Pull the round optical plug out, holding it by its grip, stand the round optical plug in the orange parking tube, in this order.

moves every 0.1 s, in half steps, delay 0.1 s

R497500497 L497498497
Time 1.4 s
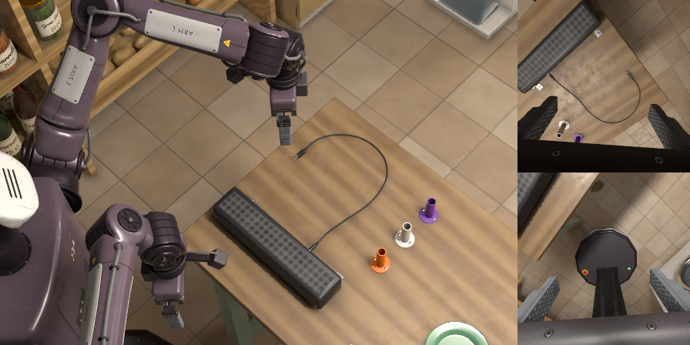C560 R439855389500600500500500400110e424776314 L487855480500600500500500600110e412781489

R497502497 L497502497
R497512497e501514502 L497512497e506514498
R497526500e501528502 L497524500e505528496
R499536498e501538502 L497536500e505538496
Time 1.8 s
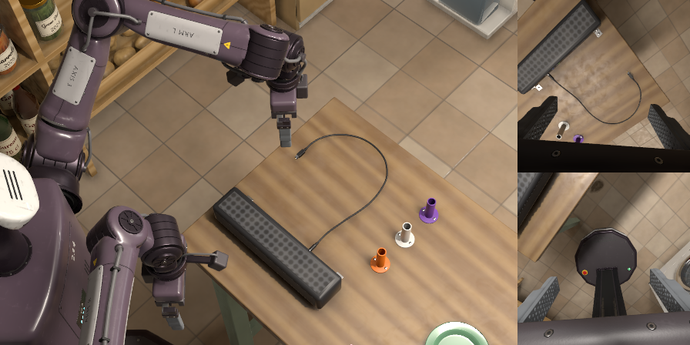C560 R439856389500600500500500400110e424777314 L487857479500600500500500600110e412782490

R499546498e504544502 L499544498e506544500
R497550497e506546500 L497548497e506546500
R497546497e504544502 L497544497e504544499
R497540497e503542500 L497540497e506542498
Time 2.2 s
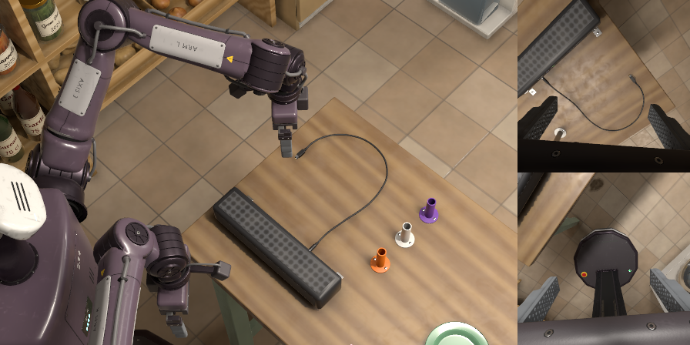C560 R439868389500600500500500400110e425787314 L487868480500600500500500600110e412792490

R496538498e501540502 L497538497e506542498
R497538497e501540502 L497538497e506540498
R499536498e501538502 L497534497e505538496
R499536498e501538502 L496534498e505538496
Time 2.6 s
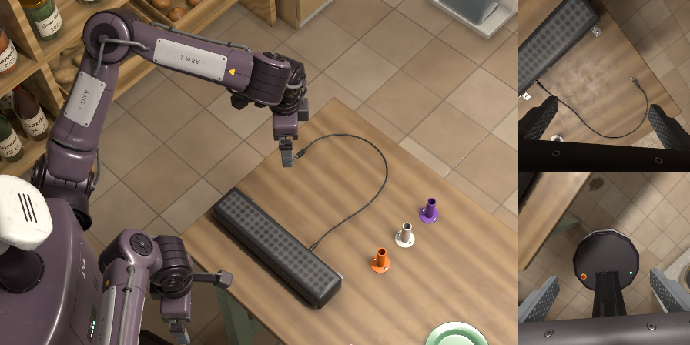C560 R439877389500600500500500400110e425796314 L487877479500600500500500600110e412801490

R497536497e500538500 L497534497e505538496
R497536497e501540502 L497536497e506540498
R499536498e501540502 L499536498e505540496
R497540500e501542502 L497540500e506542498
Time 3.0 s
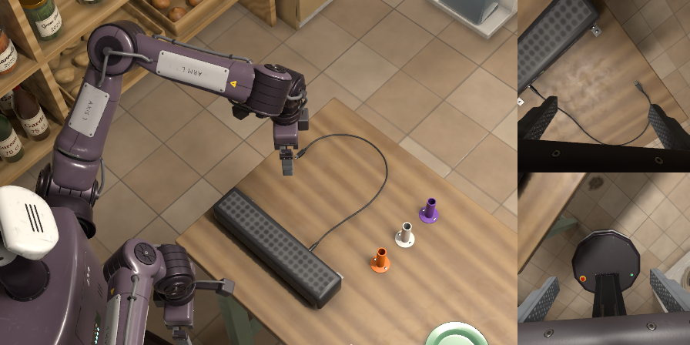C560 R439885389500600500500500400110e425804314 L487885479500600500500500600110e412809490

R496536498e498540501 L497536497e505540496
R497526497e496536501 L497526497e503536492
R499514498e496522501 L497512497e503522492
hold
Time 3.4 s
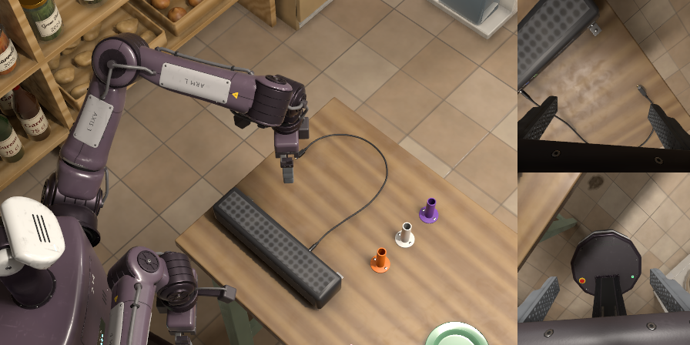C560 R439892389500600500500500400110e424813314 L487893479500600500500500600110e412818490

hold
R497500497
hold
hold
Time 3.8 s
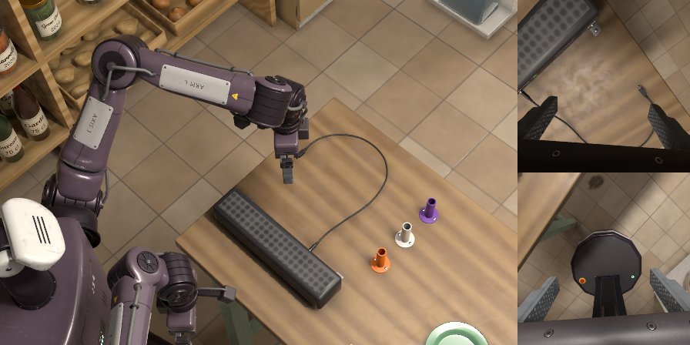C560 R439892389500600500500500400110e424814314 L487893479500600500500500600110e412819489

L500500494497510500460
L504504489493524498460e505496493
L508508482490536498460e506498495
L510508478486546496500
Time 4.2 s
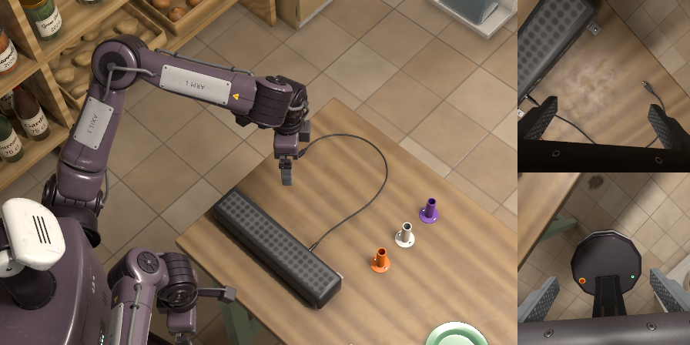C560 R439892389500600500500500400110e424814314 L488893478500600496512504599106e412818489

L512512474483556493460
L513514473482562492460
L513514473484562490460
L512514471482562489472e514518509
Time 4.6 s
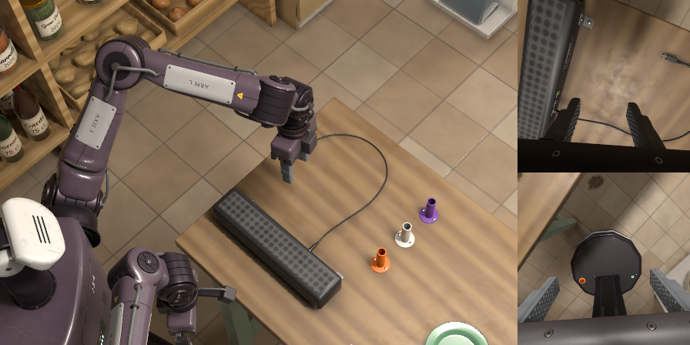C560 R439892389500600500500500400110e424813314 L491896473500599483554514583048e413820490

L512512471481562485500e516530518
L513512473481560482500e513526518
L512514471483560480500
L511514470482560479500
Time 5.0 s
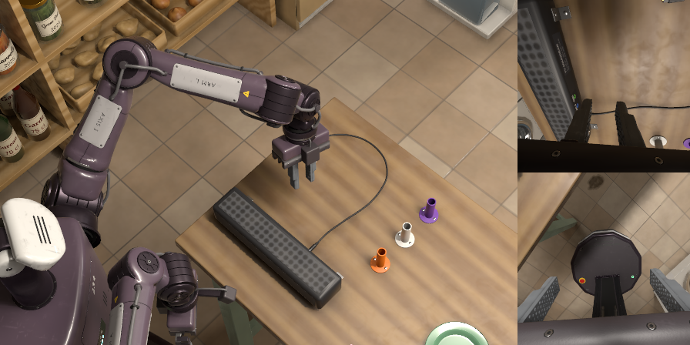C560 R439892389500600500500500400110e424814314 L494899467500596471584515552028e415824493

L509514471482558476500
L510514472482556473500
L510514472482556473500
L509514471482556470500
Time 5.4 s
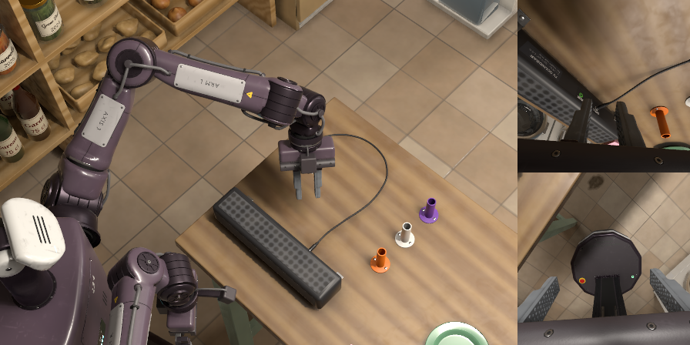C560 R439892389500600500500500400110e424813314 L497903461501591458600503508028e416827495

L508516472482554468500
L506516473481554466500
L505516472483552465500
L505516472484550463500
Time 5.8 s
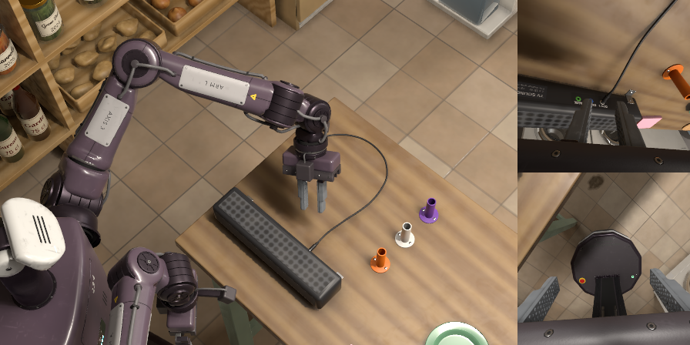C560 R439892389500600500500500400110e424813314 L499907455500583444589474462028e417831498

L502514475484544466500
L500512479485534471500
L498508486490524477500
L498504491494516484500
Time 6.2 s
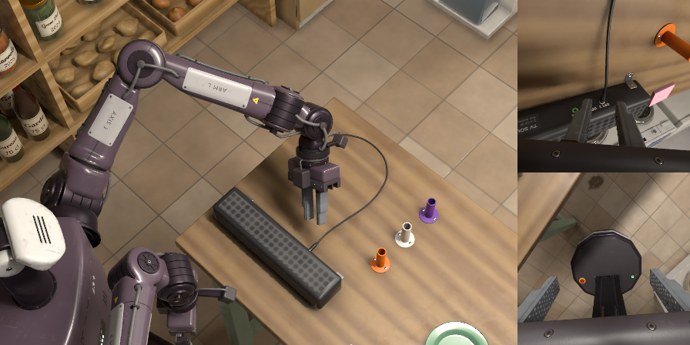C560 R439892389500600500500500400110e424813314 L500911450501576434565450443028e418835500

L498500494496508493500
hold
hold
L499498498
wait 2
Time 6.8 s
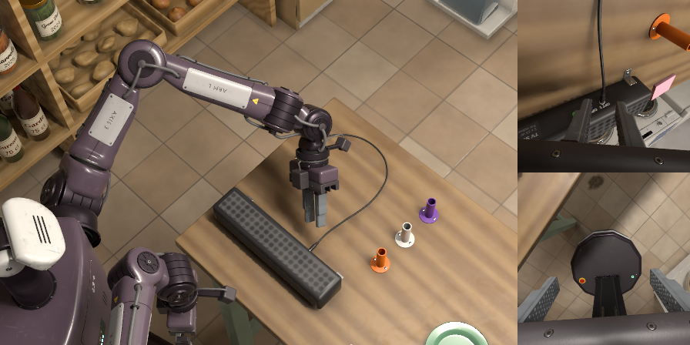C560 R439892389500600500500500400110e424813314 L500911449501574433559445441028e418836501

L497498497
L496496495
hold
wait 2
L495510488500500500492
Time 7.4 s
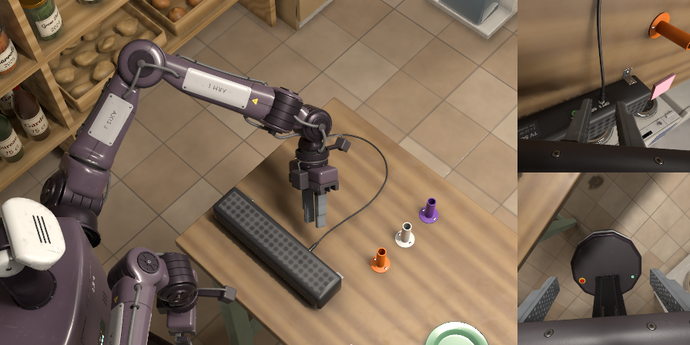C560 R439892389500600500500500400110e424813314 L500911449501574433559445441028e418836501

L492520475
L491530465
L493536461
L495532467502498499500
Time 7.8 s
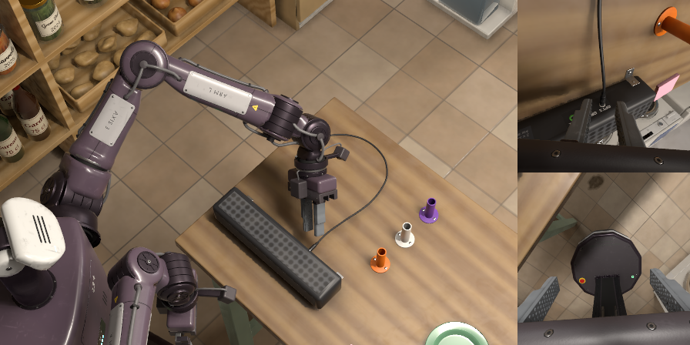C560 R439892389500600500500500400110e424813314 L499914445501574433559445441028e419838501

L497522476
L497514484
L496508490
hold
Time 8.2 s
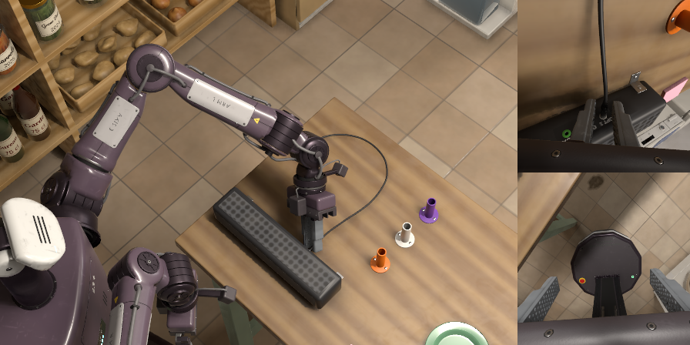C560 R439892389500600500500500400110e424813314 L498921439501574433560446441020e421839500

hold
L499498498500500500480
hold
hold
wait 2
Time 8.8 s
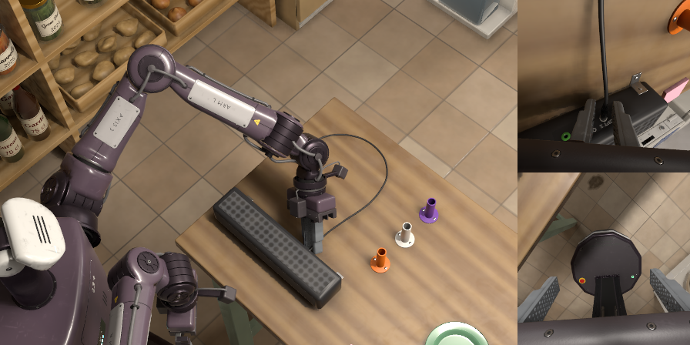C560 R439892389500600500500500400110e424813314 L499922438501574433560446441020e422840500

hold
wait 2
L500498500
L503498503
L508498509
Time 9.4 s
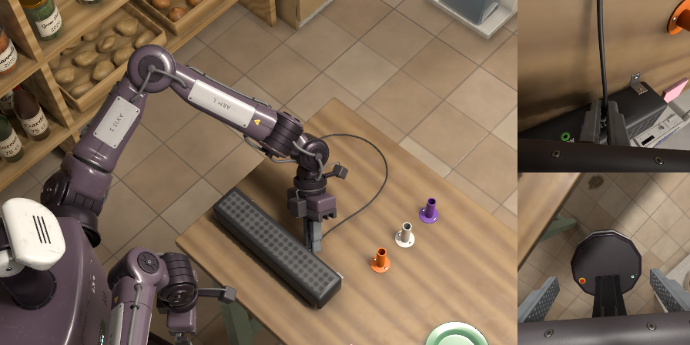C560 R439892389500600500500500400110e424813314 L499922438501574433560446441007e422840500

L512498514
L516498518
L514498517502500499500
L512492511506502492500
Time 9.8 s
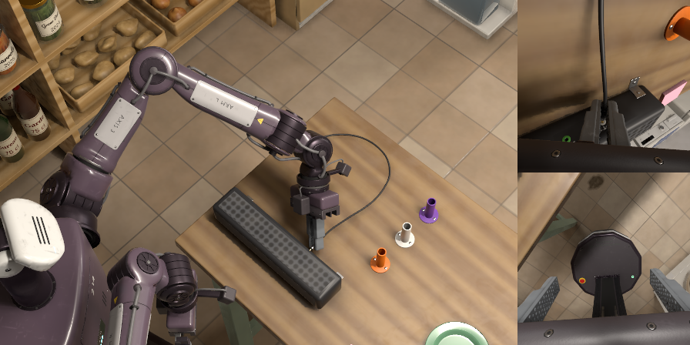C560 R439892389500600500500500400110e424813314 L500922440501574433560446441007e423840500

L514486504512502484500
L516480500517504477500
L519478497520504472500
L520476496522504470500
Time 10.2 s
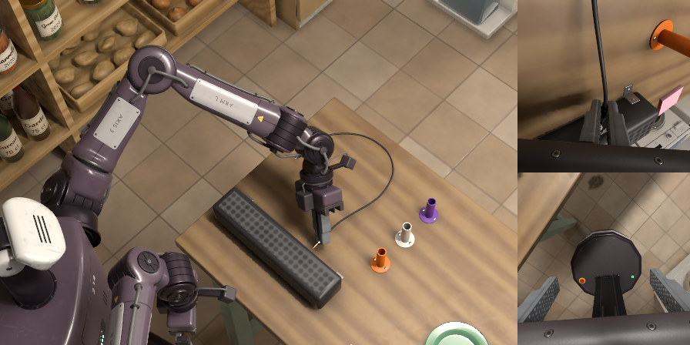C560 R439892389500600500500500400110e424813314 L504920443508579439552445435007e422836498

L521476497522504470500
L522476494522504470500e492482491
L522476492520504472500e494496500
L522476492520504472500e498502504
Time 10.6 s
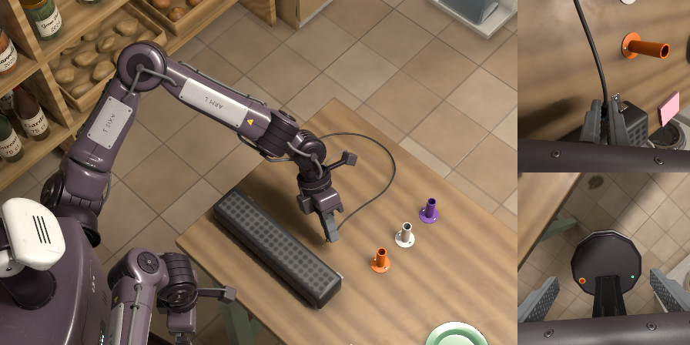C560 R439892389500600500500500400110e424814314 L510915442525584452537446425007e419830495

L523476493522504470500
L523478490522504470500e502500499
L524476487522504470500e503506500
L523478490522504470500e506508500
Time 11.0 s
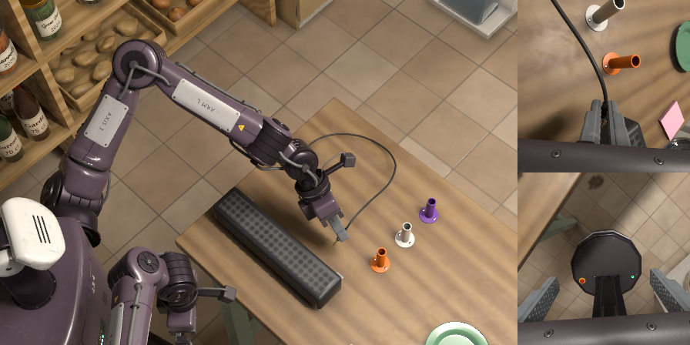C560 R439892389500600500500500400110e424814314 L515910440543583464523452415007e418830496

L525478489522506470500e509502495
L525478489522504470500e512500492
L525478486520504472500e513504494
L526480488519504470500e516510494
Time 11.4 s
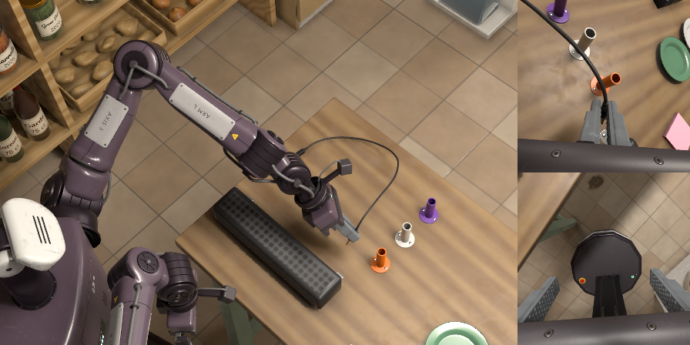C560 R439892389500600500500500400110e424814314 L520906438558577474511461409007e419830495

L526482488521504469500e519514497
L526484488522504470500e521510490
L528486486522504470500e522504483
L528488483522506470500e525514489
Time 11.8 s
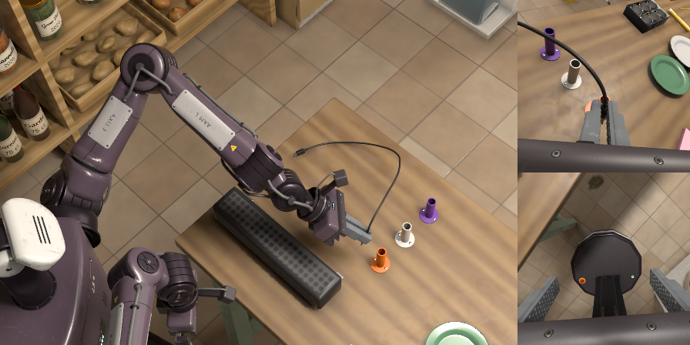C560 R439892389500600500500500400110e424814314 L527902436574566483501475403007e422832494

L525492483520506472500e526518490
L522500489517504474500e524514487
L516504491514502477500
L509506495511502482500
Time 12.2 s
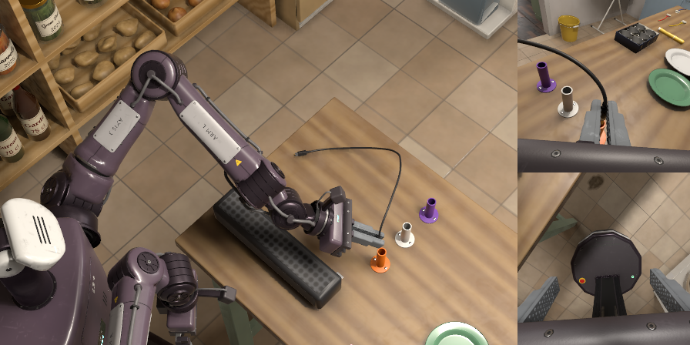C560 R439892389500600500500500400110e424814314 L534901433587549490493493401007e427835492

L502504496508502488500
L499502498
L499500498502500499500
hold
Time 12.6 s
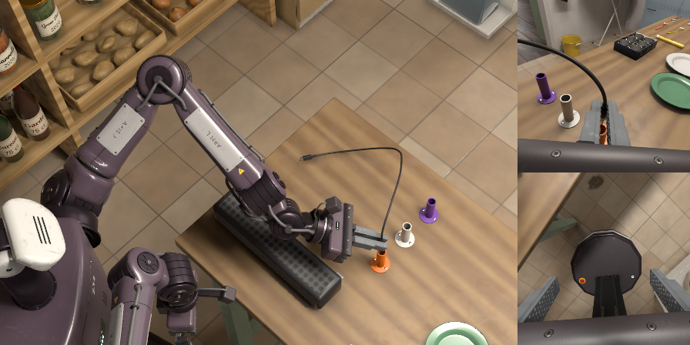C560 R439892389500600500500500400110e424814314 L535902432591541492491500400007e429835490

hold
hold
hold
hold
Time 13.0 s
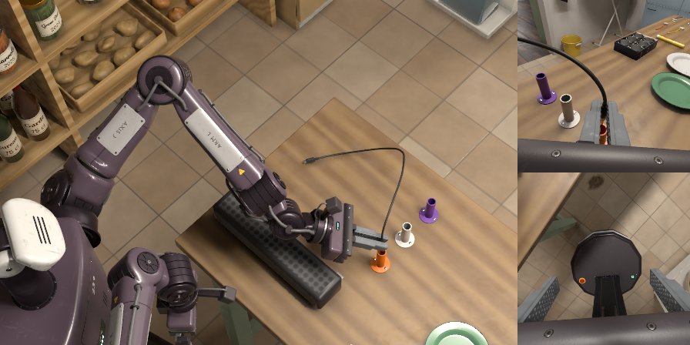C560 R439892389500600500500500400110e424814314 L535902432591541492492500400007e429835490

hold
hold
hold
hold
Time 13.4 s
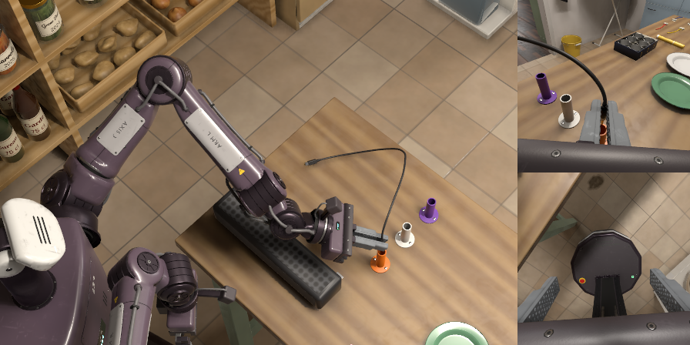C560 R439892389500600500500500400110e424814314 L535902432591541492491500400007e429835490

hold
hold
hold
hold
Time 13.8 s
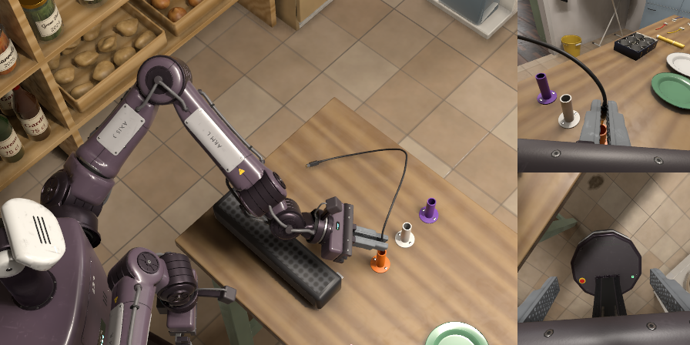C560 R439892389500600500500500400110e424814314 L535902432591541492491500400007e429835490

hold
hold
hold
hold
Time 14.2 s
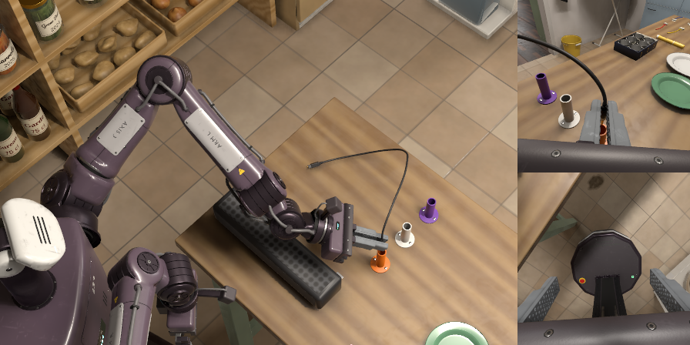C560 R439892389500600500500500400110e424814314 L535902432591541492491500400007e429835490

hold
hold
hold
hold
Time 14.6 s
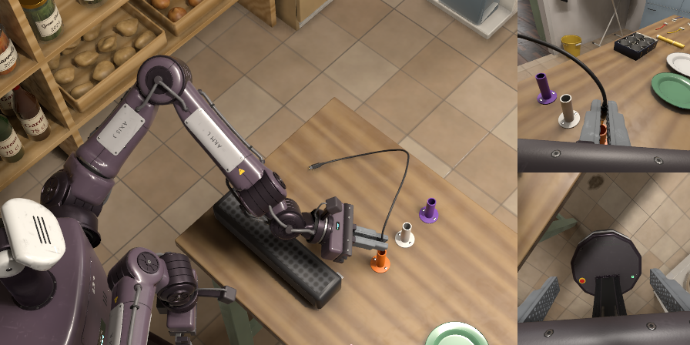C560 R439892389500600500500500400110e424814314 L535902432591541492491500400007e429835490

hold
hold
hold
hold
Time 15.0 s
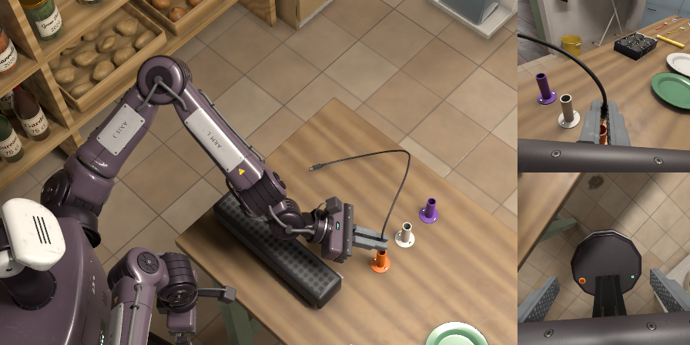C560 R439892389500600500500500400110e424814314 L535902432591541492491500400007e429835490

hold
hold
hold
hold
